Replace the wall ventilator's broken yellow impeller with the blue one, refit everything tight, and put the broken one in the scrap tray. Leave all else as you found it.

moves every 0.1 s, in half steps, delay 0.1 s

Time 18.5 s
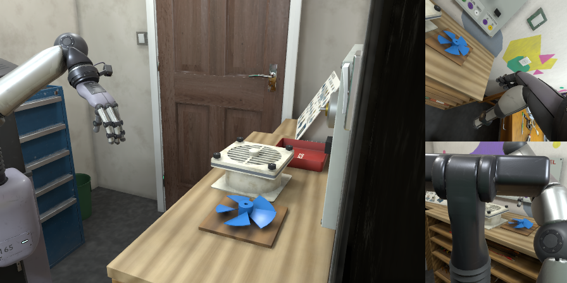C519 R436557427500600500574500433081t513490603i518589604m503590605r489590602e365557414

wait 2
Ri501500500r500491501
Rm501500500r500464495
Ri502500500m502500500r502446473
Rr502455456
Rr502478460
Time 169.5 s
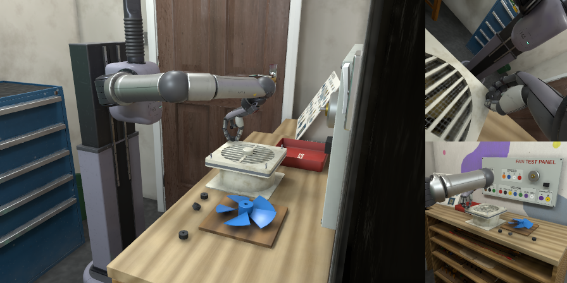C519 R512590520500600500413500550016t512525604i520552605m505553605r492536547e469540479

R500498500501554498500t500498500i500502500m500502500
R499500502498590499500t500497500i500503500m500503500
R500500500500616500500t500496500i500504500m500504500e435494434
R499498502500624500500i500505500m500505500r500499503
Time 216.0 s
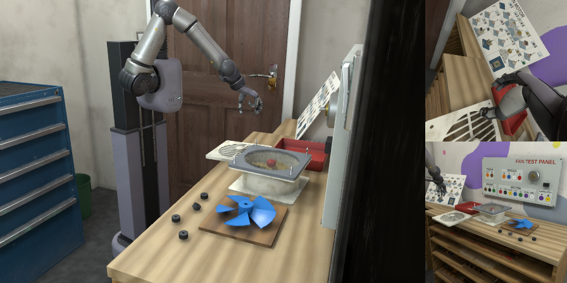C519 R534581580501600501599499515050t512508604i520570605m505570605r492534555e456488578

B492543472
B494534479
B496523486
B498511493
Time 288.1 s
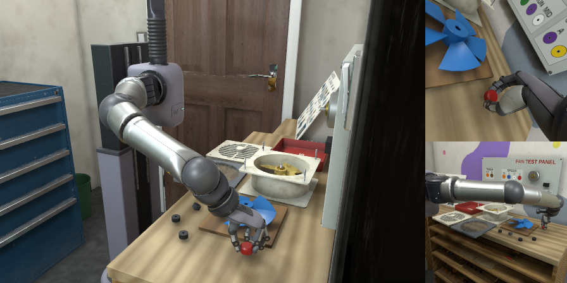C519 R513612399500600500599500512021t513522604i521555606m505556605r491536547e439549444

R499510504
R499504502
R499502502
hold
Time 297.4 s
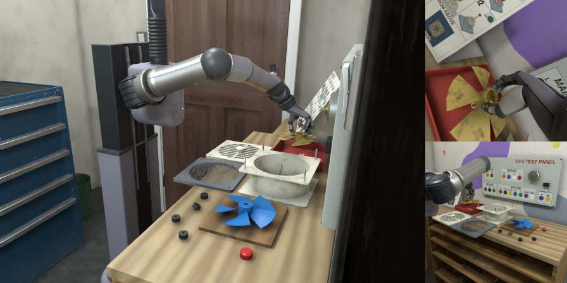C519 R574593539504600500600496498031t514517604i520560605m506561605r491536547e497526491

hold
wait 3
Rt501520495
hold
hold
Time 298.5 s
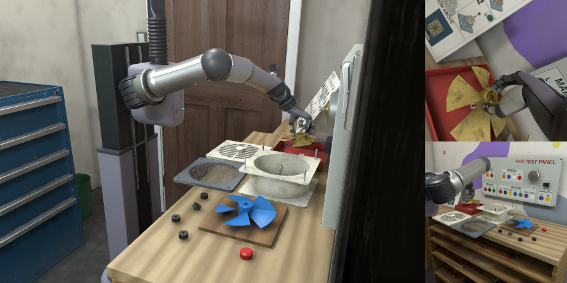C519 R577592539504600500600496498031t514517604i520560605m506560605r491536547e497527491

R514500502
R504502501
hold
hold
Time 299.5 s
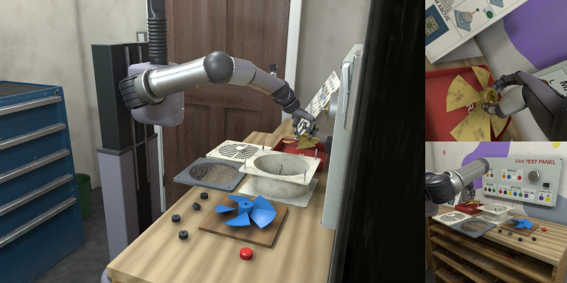C519 R578597539504600500600496498031t514517604i520560605m506560605r491536547e499530493

R498548499
R498532499
R498516501
R499508502t500521495
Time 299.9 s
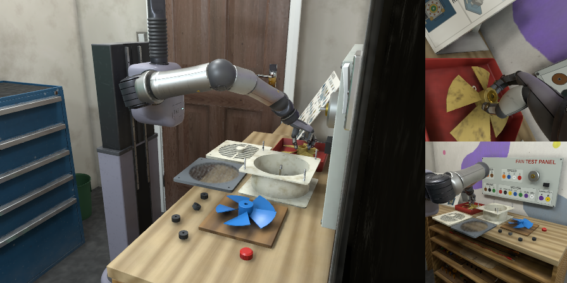C519 R578606539504600500600496498031t514517604i520560605m506560605r491536547e500534493

hold
hold
hold
Rt501516496i499492498m499493498
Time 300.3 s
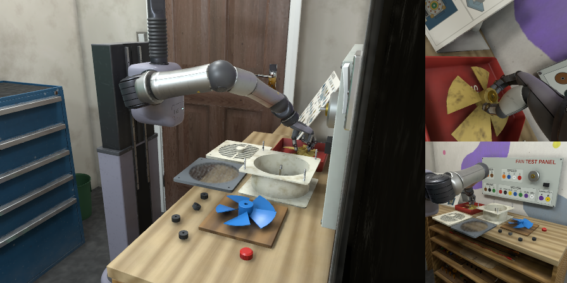C519 R578606539504600500600496498031t512517604i520560605m506561605r491536547e500534493

R498498501t501505499i500497499m500498499
R498492501t500499500i500501500m500501500
R498486499t500498500i500502500m501502500
R500476500t500497500i500503500m500503500
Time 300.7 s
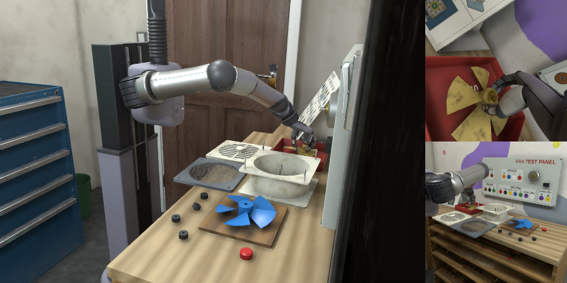C519 R578606539504600500600496498034t512515604i520561605m506562605r491536547e500534493

R498466499t500496500i500504500m500504500
R491434487500502500500t500494500i500507500m500506500r500499504
R483404472500504500500m500505500r500498505e470448467
R473392457498506499500t501498500r500498507e459442453
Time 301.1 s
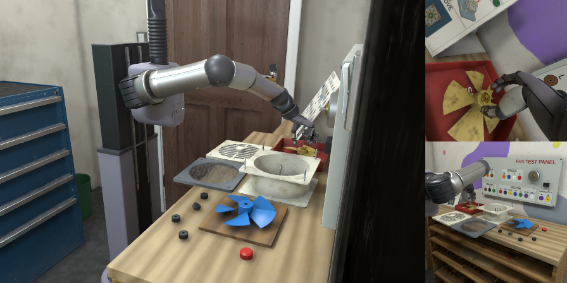C519 R577595537504600500600496497045t512510604i520568605m506568605r491535550e497528491

R463402446500506500500
R457424432500506500500r500500504
R450446420500506500500
R441470405499506502500e432476423
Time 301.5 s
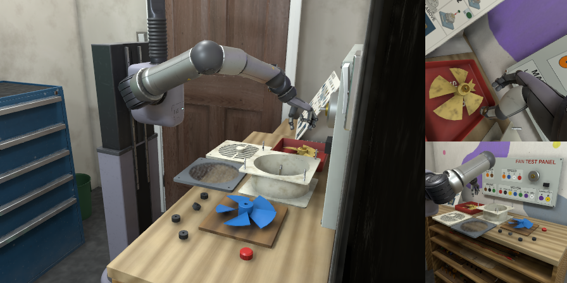C519 R570581525505600500600495493047t513510604i520569605m506569605r491534555e488519480

R436486395499506502500e424490416
R432494388500506500500e417498417
R432498388500506500500e412504421
R432498388500508500500e408510427
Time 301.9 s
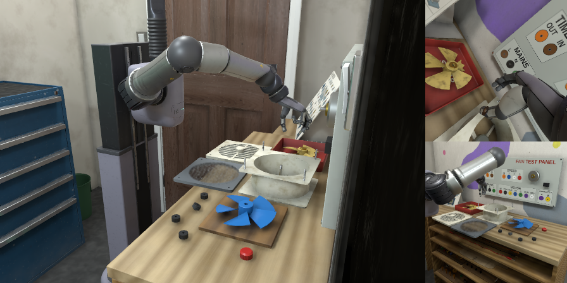C519 R558579505505600500599495489047t513510604i520569605m506569605r491534555e473518465

R432500388499508502500e404514434
R432500388e401522439
R431498389499506502500e399528447
R431498389498506501500e397534453
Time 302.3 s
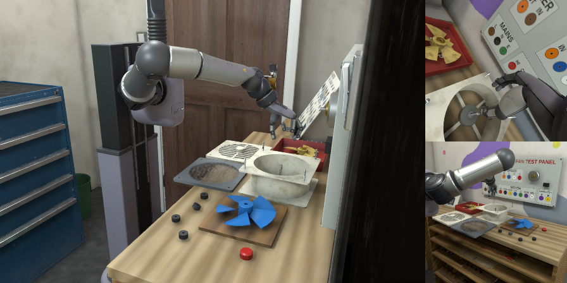C519 R546579484504600500599496485047t513510604i520569605m506569605r491534555e455521454

R434498388498508499500e399540461
R434498388e399548468
R431500389499506502500
R433500390499506502500
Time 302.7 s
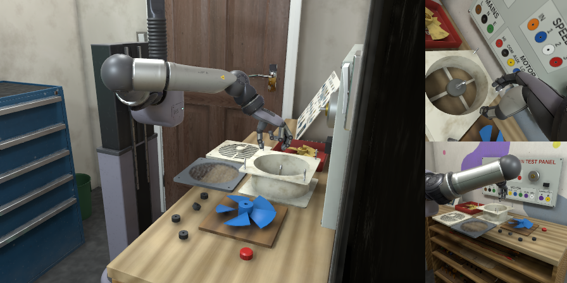C519 R533579464505600499598495481047t513510604i520569605m506569605r491534555e436529447

R435506391499508502500
R439518398500508500500
R445534408500508500500
R453560423500506500500
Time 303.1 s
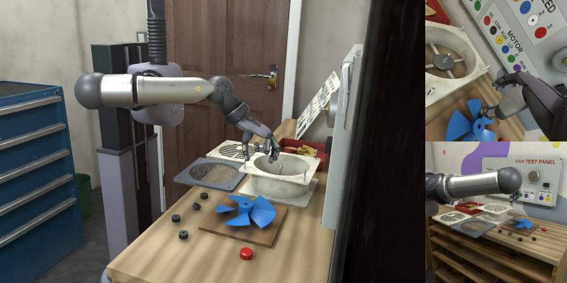C519 R522582445504600499597496477047t513510604i520569605m506569605r491534555e423539446

R462576435498506501500
R476568460
R488548482
R497526497
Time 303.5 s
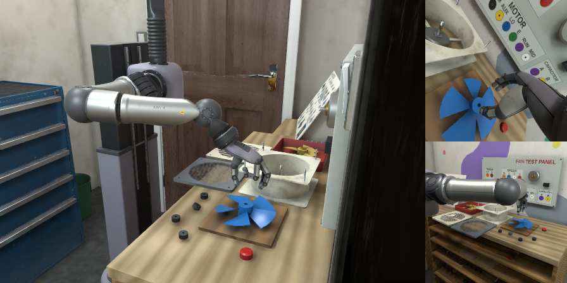C519 R517594436504600498597496474047t513510604i520569605m506569605r491534555e418545446

R499516502
hold
R501502502
hold
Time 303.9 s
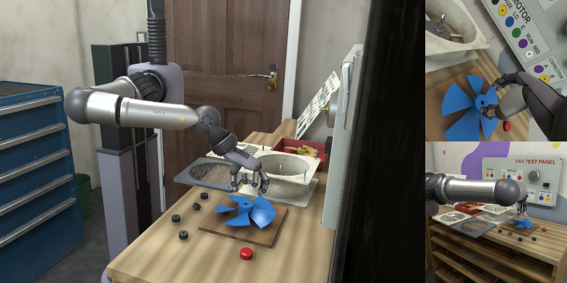C519 R517596436504600498597496474047t513510604i520569605m506569605r491534555e418545446

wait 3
R501498502
hold
hold
R501500502
hold
hold
R497514497
R492530492
R492540492
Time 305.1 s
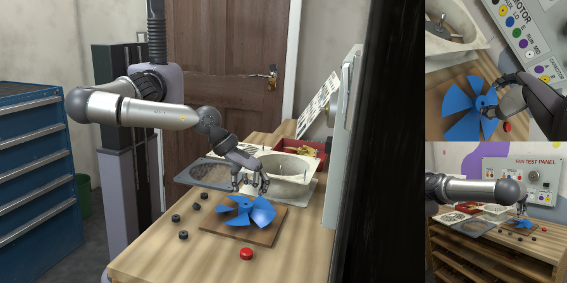C519 R517597436504600498597496474047t513510604i520569605m506569605r491534555e418545446

R497540495502500499500
R500530500
R499520502500500500500
R499508502
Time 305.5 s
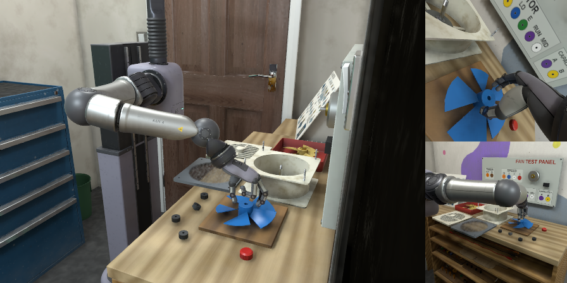C519 R516604435504600499597496474047t513510604i520569605m506569605r491534555e419546446

hold
R501500502
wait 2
R499498502500502500500t500505500i500496500m500496500
Rt500507500i500492500m500492500
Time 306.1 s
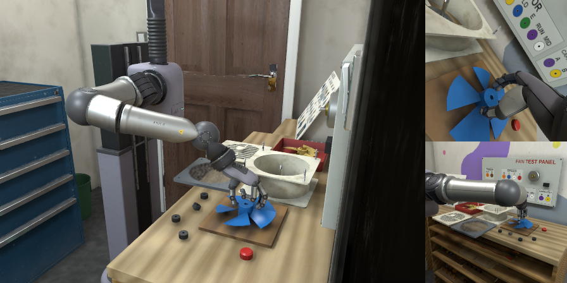C519 R516605435504600499596496474047t513510604i520569605m506569605r491534555e419546446

Ri499497500m500498500
Rt500502500i500498500m500498500
Rt500504500i500495500m500495500
Ri500495500m500495500
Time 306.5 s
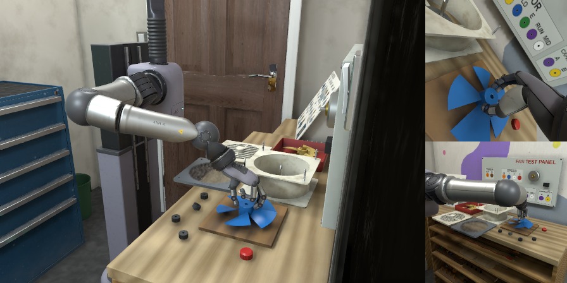C519 R516605435504600499596496473036t513515604i520564605m506564605r491534555e419546446

Rt500501500i500495500m500495500
Rt500507499i499498499m499499499
R500496500t501515497i499495499m499496498r500500497
R500494500t502522494i499492498m499493497
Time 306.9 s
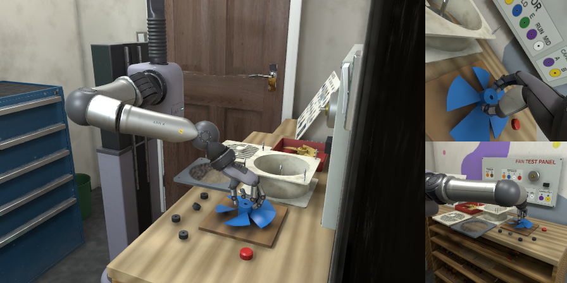C519 R516605435504600499596496473033t513516605i520561605m505561605r491534555e419546446

R501488502t502520495
R501482502t501520495i499489498m500490498r500500498
R501474502500498500500t501519495m500490497r500500498
R499466502r500500498
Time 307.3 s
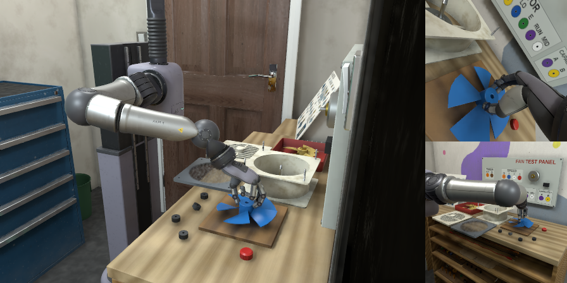C519 R516603435504600499596496473031t513518604i520561605m505561605r491534552e418546446

R499462502r500500498
R499462502
R501470502r500501498
R501478502
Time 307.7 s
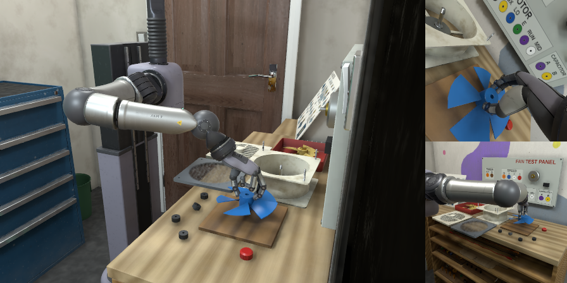C519 R516597435504600499596496474031t513518604i520561605m505561605r491534550e417546447

hold
Rr500501498
hold
hold
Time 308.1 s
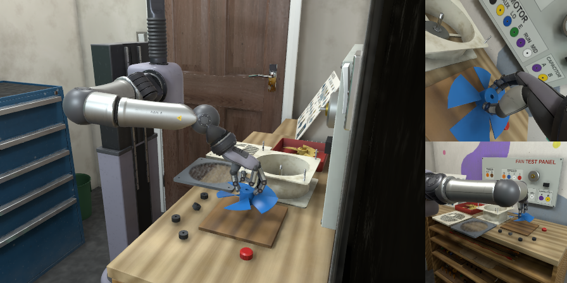C519 R516595435504600499597496474031t513518604i520561605m505561605r491536547e417546447

R506452514
R515408527
R527388545
R536400558
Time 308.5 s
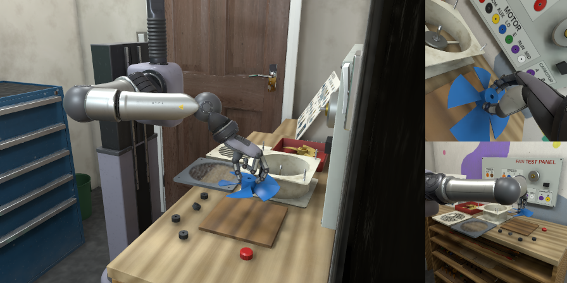C519 R518583438504600499597496474031t513518604i520561605m505561605r491536547e419542446

R546426573
R556450588e560444502
R567474604e575442506
R573490612e588442512
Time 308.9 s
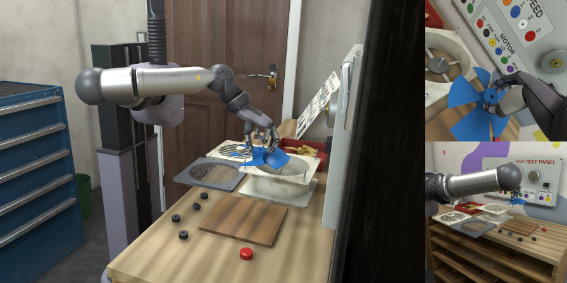C519 R528572453504600499596496474031t513518604i520561605m505561605r491536547e429532447

R574500616e594442520
R574508616e600448528
R569520611e601460532
R561532600
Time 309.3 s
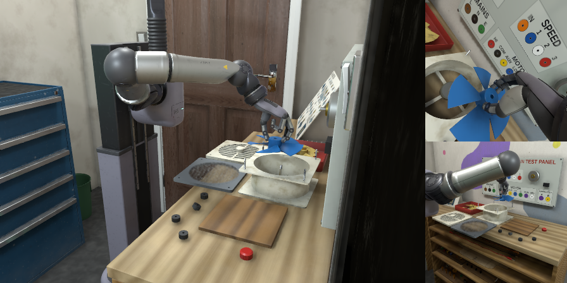C519 R541574473504600499596496474031t513518604i520561605m505561605r491536547e447522451

R541538568
R519538534
R504538509
R499534502
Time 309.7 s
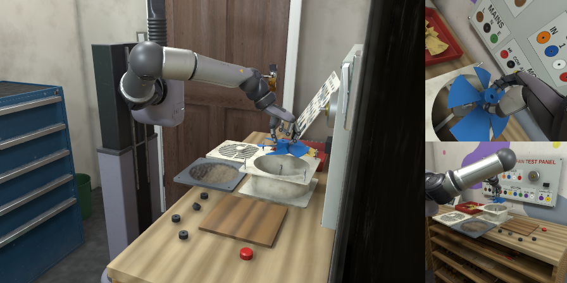C519 R547581482504600499596496474031t513518604i520561605m505561605r491536547e456521454

R498532499
R499528502
R499520502t500519495m501491497
hold
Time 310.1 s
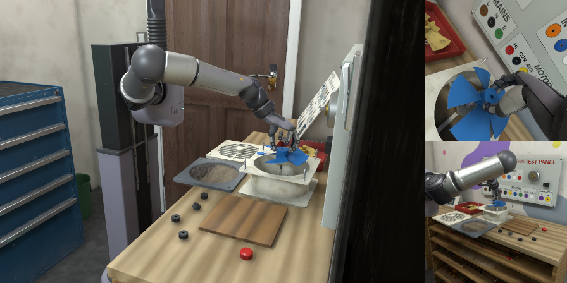C519 R546586481504600499596496474031t513518604i520561605m505561605r491536547e458522454

R499502502
hold
hold
hold
hold
